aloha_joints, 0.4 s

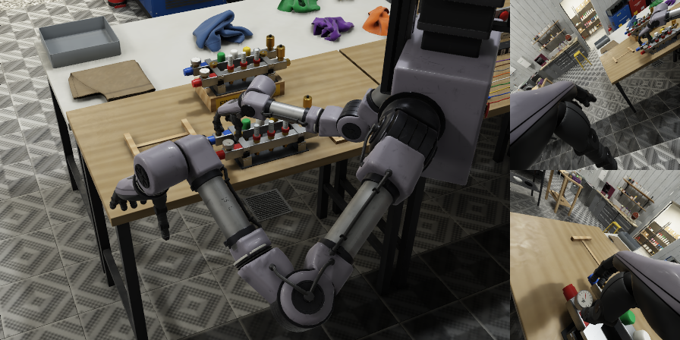R joints 27 6 64 -4 -52 16, 643 -351 131, 6 0 -100, 96 -26 5, 49, tips 15 15 125, 23 78 125, 5 79 125, -11 40 63, -27 38 58. L joints 23 63 119 80 -86 -3, 480 400 458, 0 0 -100, -82 57 0, 96, tips 15 12 123, 26 -105 124, 5 -106 125, -16 -106 122, -40 -102 103. Torso joints 704. Base. Camera -68 1241 1335, 29 -74 -61, -93 -36 -1
[0.401, 1.094, 2.075, 1.399, -1.504, -0.059, 1.00, 0.015, 0.012, 0.123, 0.026, -0.105, 0.124, 0.005, -0.106, 0.125, -0.016, -0.106, 0.122, -0.040, -0.102, 0.103, 0.468, 0.107, 1.119, -0.067, -0.906, 0.272, 0.51, 0.015, 0.015, 0.125, 0.023, 0.078, 0.125, 0.005, 0.079, 0.125, -0.011, 0.040, 0.063, -0.027, 0.038, 0.058, 0.704, 0.000, 0.000, 0.000]

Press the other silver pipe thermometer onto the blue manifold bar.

[0.401, 1.095, 2.075, 1.400, -1.503, -0.059, 1.00, 0.015, 0.012, 0.123, 0.026, -0.105, 0.124, 0.005, -0.106, 0.125, -0.016, -0.106, 0.122, -0.040, -0.102, 0.103, 0.469, 0.115, 1.247, -0.050, -1.036, 0.258, 0.49, 0.015, 0.015, 0.125, 0.023, 0.078, 0.125, 0.005, 0.078, 0.125, -0.012, 0.040, 0.065, -0.027, 0.038, 0.059, 0.703, 0.000, 0.000, 0.000]
